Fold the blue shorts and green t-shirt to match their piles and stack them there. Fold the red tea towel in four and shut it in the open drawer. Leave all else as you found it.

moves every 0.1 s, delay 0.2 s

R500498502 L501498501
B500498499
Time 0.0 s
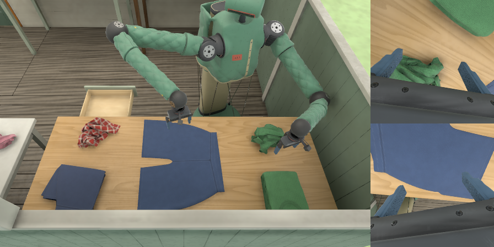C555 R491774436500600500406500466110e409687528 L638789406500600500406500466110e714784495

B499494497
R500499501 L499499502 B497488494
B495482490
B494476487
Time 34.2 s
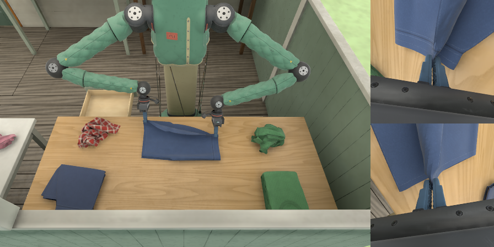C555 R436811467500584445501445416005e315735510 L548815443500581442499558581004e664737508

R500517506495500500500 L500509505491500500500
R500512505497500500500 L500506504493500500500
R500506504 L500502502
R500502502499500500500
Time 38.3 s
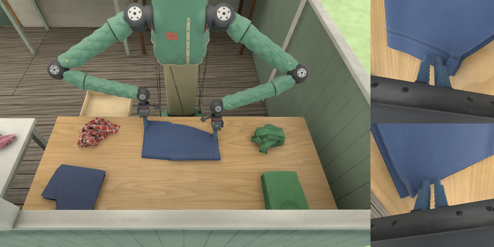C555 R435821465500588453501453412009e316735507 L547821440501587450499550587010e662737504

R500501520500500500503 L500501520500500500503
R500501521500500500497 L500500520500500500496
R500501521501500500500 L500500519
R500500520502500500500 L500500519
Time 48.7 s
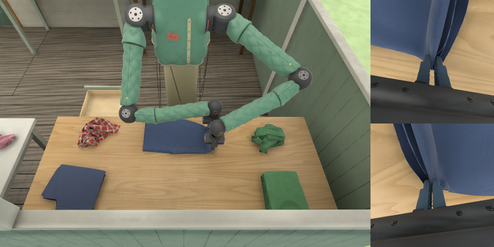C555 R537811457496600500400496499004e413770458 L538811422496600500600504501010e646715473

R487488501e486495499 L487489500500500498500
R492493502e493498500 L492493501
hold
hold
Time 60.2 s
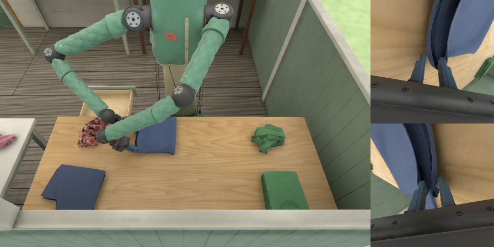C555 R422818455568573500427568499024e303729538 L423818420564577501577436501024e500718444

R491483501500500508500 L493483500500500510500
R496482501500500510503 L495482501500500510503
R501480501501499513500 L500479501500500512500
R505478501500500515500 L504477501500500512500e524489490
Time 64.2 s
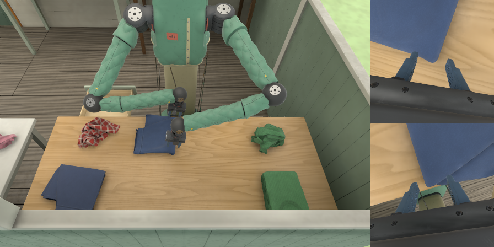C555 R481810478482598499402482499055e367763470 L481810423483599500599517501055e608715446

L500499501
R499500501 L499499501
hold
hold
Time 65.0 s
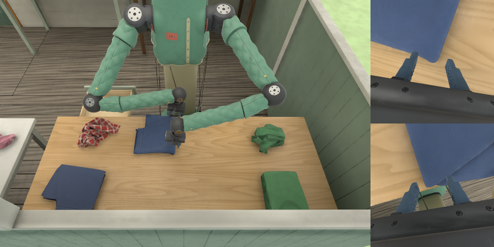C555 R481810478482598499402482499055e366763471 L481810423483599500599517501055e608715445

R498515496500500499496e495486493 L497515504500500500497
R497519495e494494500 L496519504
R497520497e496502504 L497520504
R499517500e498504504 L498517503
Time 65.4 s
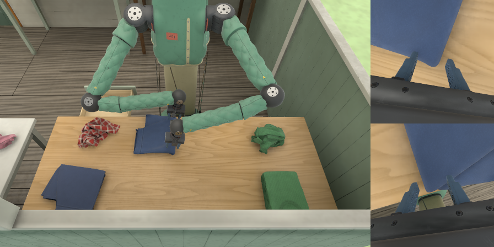C555 R480816476483599499401483499052e365759469 L480816423483599500599517501054e605718445

R500513501 L500513501
R501510500 L501510501
R501508501 L501508502
R501504501 L501504501
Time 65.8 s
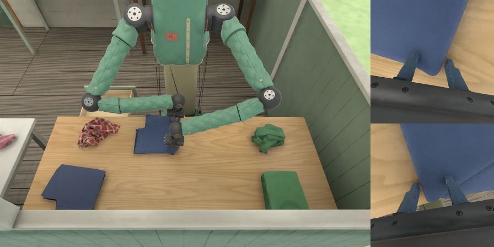C555 R480823475483599500401483499051e364761470 L479823424483599500599517501052e604722446

R500502501
hold
L500501500500500499500
hold
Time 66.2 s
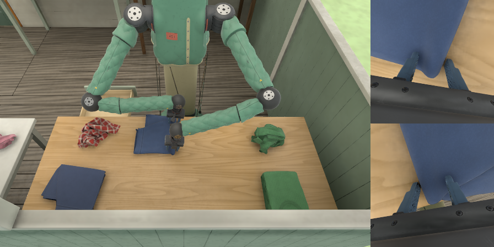C555 R480824475484599499401484499050e364761471 L479824424483599500599517501052e604723446

hold
hold
R498502501500500502493 L499500501500500502492
R496502501500500503486 L497500501500500503485
R495502501500500504500 L496501501499500504500
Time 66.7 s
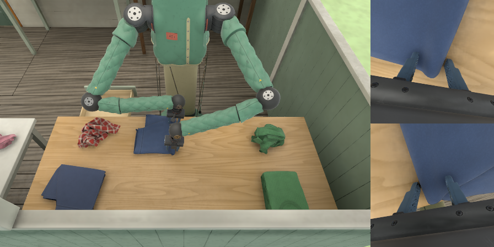C555 R480824475484599500401484499051e364761471 L479824424484599500599516501052e604723446

R494501501500500505490 L495500501499500505490
R494501501500500506500 L495500501500500506500
R495501502500500507490 L495500501500500506490
R494501502500500508490e511494488 L495500501500500508490
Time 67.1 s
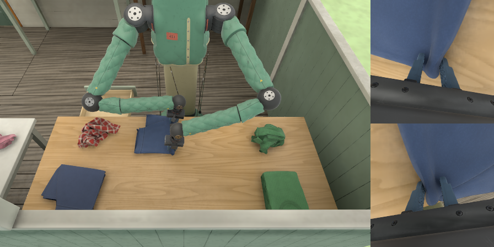C555 R478824475478598500402478499030e366761470 L478824424478598499598522501030e606725447

R495501502500500510490e515489482 L494501501500500510492
R494501501500500513500e522485477 L495500500500500512500
R494501501500500514491e526482474 L495500501500500514491
R495501501500500510500e519483479 L496500501500500510500
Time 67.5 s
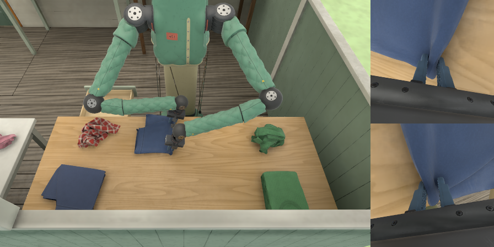C555 R477824475467594499406467499017e373757463 L476824424466594500594534501018e611729451

Re508487487
R496502502500500501494 L497501501499500500494
R496502502500500500494 L497501501499500500494
R497502502501500500494 L498503501500500500495
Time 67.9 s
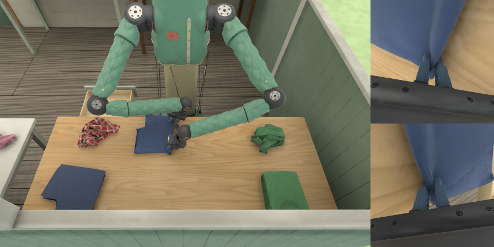C555 R476823475456590499410456499011e378752457 L475823424456590500590544501010e614731453

R498503502501500500495 L499503501500500499495
R498503502500500500495 L499503501500500499500
hold
R498503502
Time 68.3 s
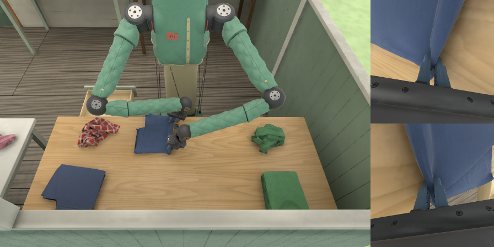C555 R475823475456590499410456499010e378752456 L475823424456590499590544501009e614731453

hold
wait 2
R496494501501501499500e496484493 L498493501
R493483501501501498500e495467485 L495483500500500498500
R489471500500500497500e492448479 L491470499500500497500
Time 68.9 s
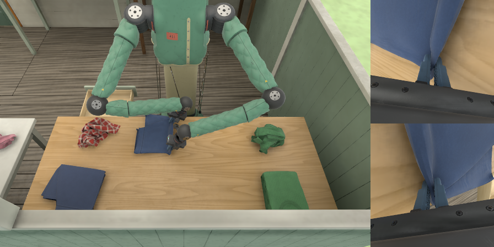C555 R475823475456590499410456499010e378749455 L475823424456590499590544501008e614731453

R486460499500500496500e490433477 L488459498500500497500
R483456498500500496500e480441488 L485454497500500496500
R482457497501500496500e469460502 L482455496500500495500
R480459495501500495500e464470511 L479458494500500494500
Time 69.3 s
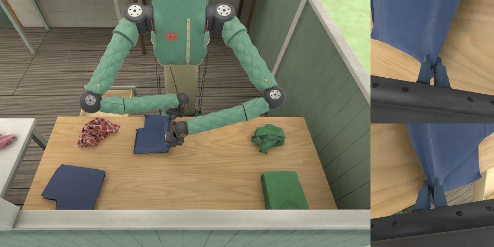C555 R470810474460592499408460499008e373726448 L471810423459591500591541501008e610722448

R479459492500500495500e462470514 L478459491500500494500
R479460490500500495500e464469516 L479459490500499495500
R480461489500499496500 L482460489500498495500
R481461488500497496500 L484460487500497496500
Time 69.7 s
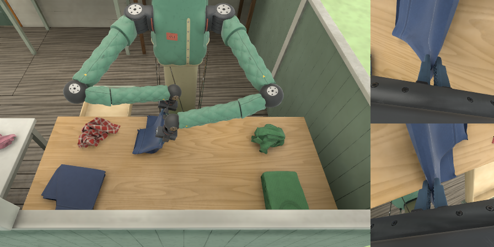C555 R462792471467594499406467499008e357712453 L462792419467594500594533501008e600711441

R481459486500496496500 L484458485500496496500
R481460484501496496500 L487459483500496496500e476475490
R481462483501496496500 L488461482500496496500
R481465481500495496500 L492464481500495496500
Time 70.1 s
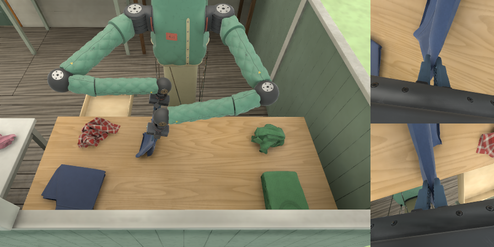C555 R453776464474596498404474494008e343700462 L455776413473596499596527506008e591700437

R482468479500493497500e476477522 L497468481500493496500
R482472477500489499500 L503472480499488498500
R482473474500484500500 L508473479499484499500
R482475471500481500500 L513474478500482500500
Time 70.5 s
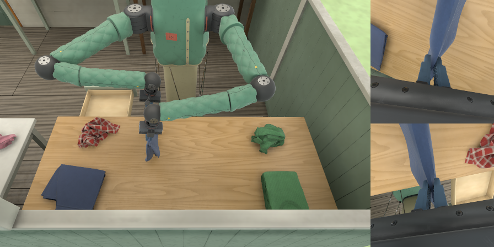C555 R444762455479598497403479485008e332690472 L451762405479598497597521515008e586691435

R482476469500481500500 L516476478500481500500e503488501
R483480469500482501500 L518480480500481500500e506489502
R485482468500481501500 L519482482499481500500e506490502
R490487469500481501500 L519487487499481500500
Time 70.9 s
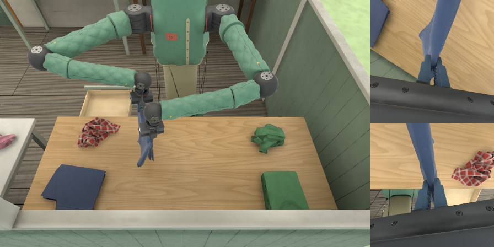C555 R436752442482598492411480460008e325685479 L457752395481598492589521540008e589684436

R494489469499481501500 L519488490499481500500
R496492470499481501500 L519492494499481501500
R497493470498482501500 L519493495499482501500
R498493469498481501500 L520493496499481501500
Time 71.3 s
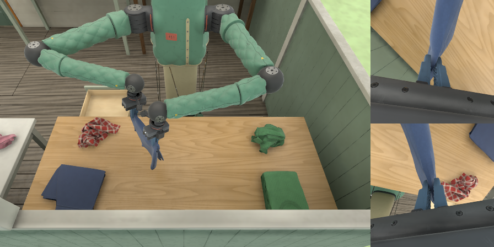C555 R432747428484598487425479437008e324683481 L464747389484598486575521563008e594681438

R499494470498481501500 L520494496499481501500
R499494471498481501500 L520494497499481501500e508497503
R500495472498482501500 L519495498498482501500e505497502
R500496472498482502500 L517495499498482501500e505498502
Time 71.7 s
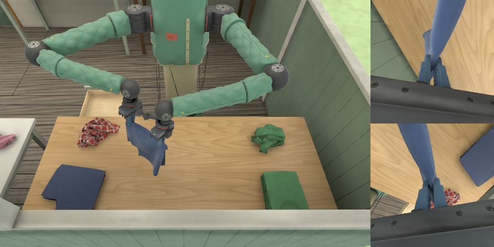C555 R431745415487597480445477419008e324683480 L472745387487597480554523581008e600679440

R501497472498481502500 L516497500499481501500
R502497472498481501500 L514497500499481501500
R503497472498482500500 L513498501498481500500
R504498474497482500500 L512498503497482500500
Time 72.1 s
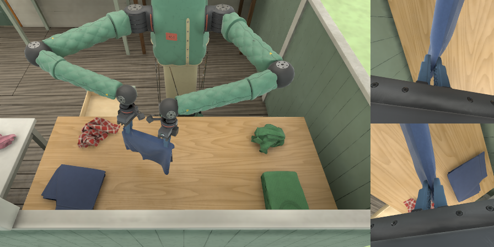C555 R431744402492597475470474408008e326682478 L479744386492597475530526592008e603677441

R506498474497481500500 L511498505497482500500
R508498475497482500500 L511498506497482500500
R510498475497482500500 L510498507497481500500e495499498
R511498475497482500500 L509498508497481500500e495498498
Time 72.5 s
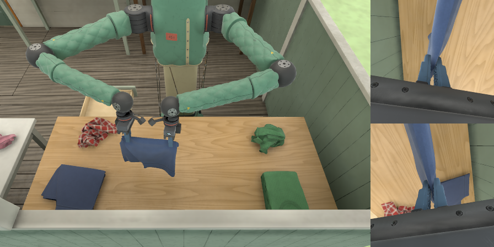C555 R432744390499596471496471404007e328684476 L484744387499596471504529595008e604676442

R511498476497482500500 L508498509497482500500e492499497
R510498482497485500500 L506499509498486499500
R508498487497490500500 L504498507499490500500
R504498494498495500500 L503498505499494500500
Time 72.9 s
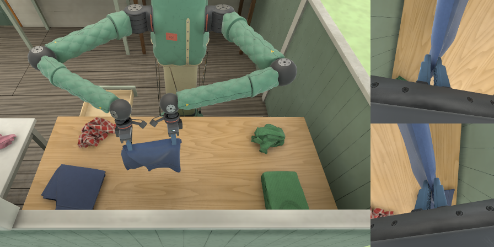C555 R437744379507595468520467408007e331685472 L487744390507594467479534592008e603674442

hold
hold
hold
hold
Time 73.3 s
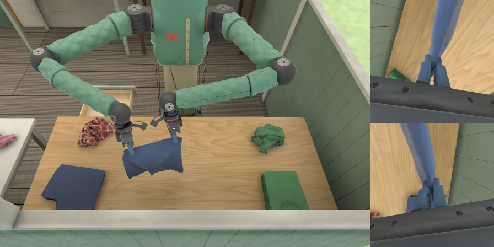C555 R438744376510594467527466410007e332685471 L487744391510594467473535590008e603674442

hold
hold
hold
hold
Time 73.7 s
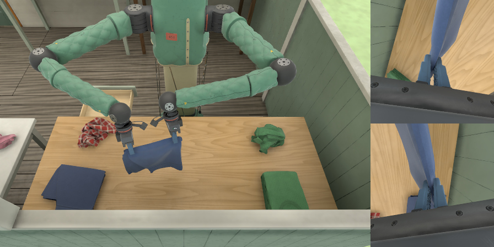C555 R438744376510594467527466410007e332685471 L487744391510594467473535590008e603674442

hold
hold
hold
hold
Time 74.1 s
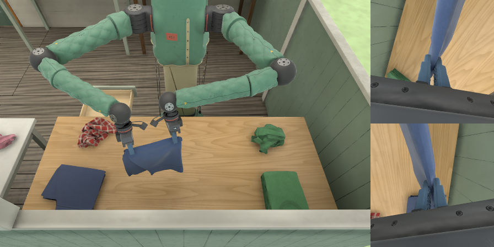C555 R438744376510594467527466410007e332685471 L487744391510594467473535590008e603674442

hold
hold
hold
hold
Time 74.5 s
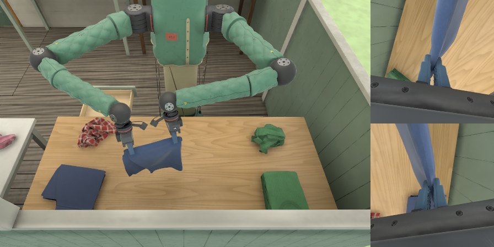C555 R438744376510594467527465410007e332685471 L487744391510594467473535590008e603674442

hold
hold
hold
hold
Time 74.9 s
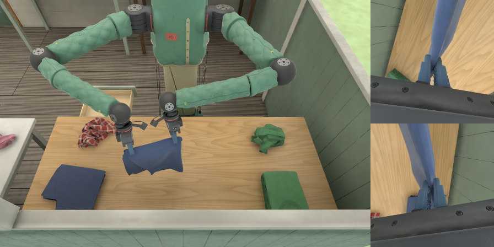C555 R438744376510594467527465410007e332685471 L487744391510594467473535590008e603674442

hold
hold
hold
hold
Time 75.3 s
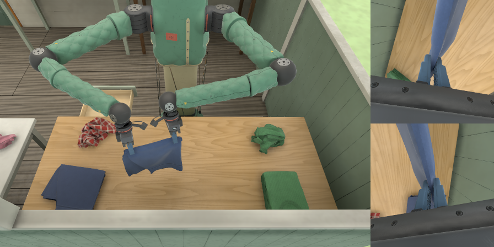C555 R438744376510594467527465410007e332685471 L487744391510594467473535590008e603674442

hold
hold
hold
hold
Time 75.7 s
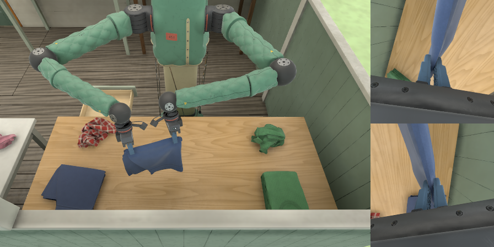C555 R438744376510594467527465410007e332685471 L487744391510594467473535590008e603674442

hold
hold
hold
hold
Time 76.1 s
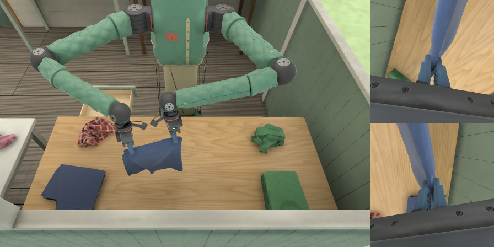C555 R438744376510594467527465410007e332685471 L487744391510594467473535590008e603674442

hold
hold
hold
hold
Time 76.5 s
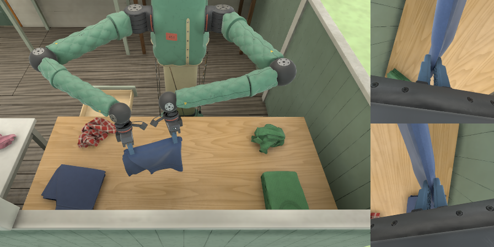C555 R438744376510594467527465410007e332685471 L487744391510594467473535590008e603674442

hold
hold
hold
hold
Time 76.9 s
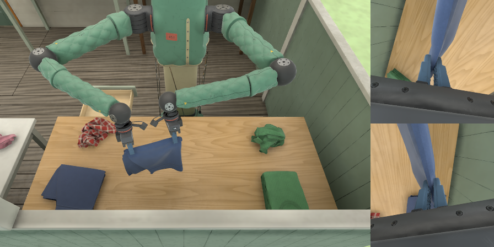C555 R438744376510594467527465410007e332685471 L487744391510594467473535590008e603674442

hold
B502498494
B505494481
B509489466
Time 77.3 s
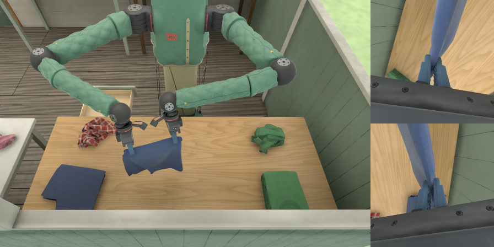C555 R437744376510594467526466410007e331685472 L486744391509594467473535590008e602674441

B513485452
B516482442
R496499501500500500500 B518479433
B518477429
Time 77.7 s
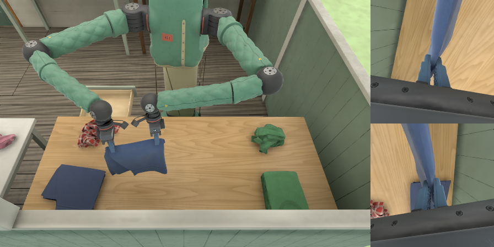C555 R403744380505594466514466407007e311685490 L454744388505594466486534593008e575674422

B518477429
L503496504500500500500 B518478432
B516480439
B513484451
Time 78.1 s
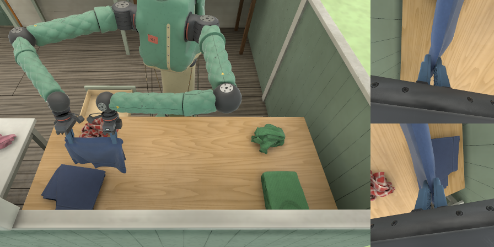C555 R353744395498594466495466406007e286685521 L404744393498594466505534594008e530674400

R504498500 B510488462
L505498499 B505493478
hold
hold
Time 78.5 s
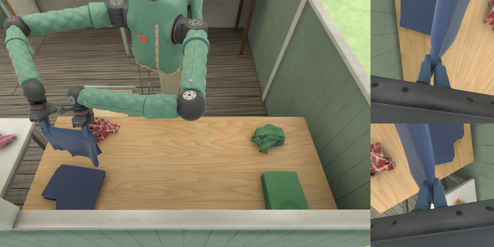C555 R327744408494594466484466407007e275685540 L378744399495594466516534593008e505674393

hold
hold
hold
R498499501
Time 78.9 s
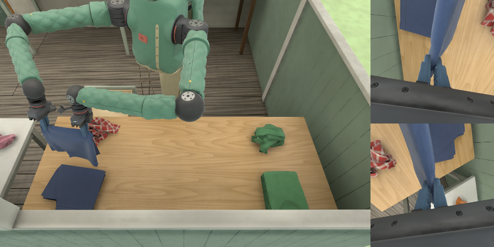C555 R328744408494594466484466407007e275685541 L379743399494594466516534593008e505674393

R501498501 L501498501
hold
hold
hold
